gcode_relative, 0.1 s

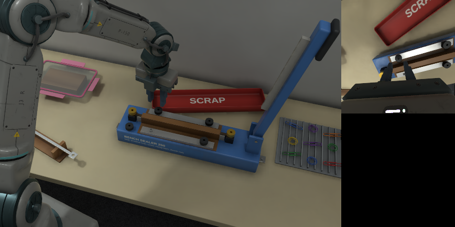R 549 -87 127, 1 0 -100, -1 -100 0, 30. Base. Camera -138 -466 951, 60 29 -75, 45 -89 2

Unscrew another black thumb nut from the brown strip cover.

G91 G1 X1.3 Y-1.0 Z-4.8 A0.1 B0.0 C-4.8 S30.2
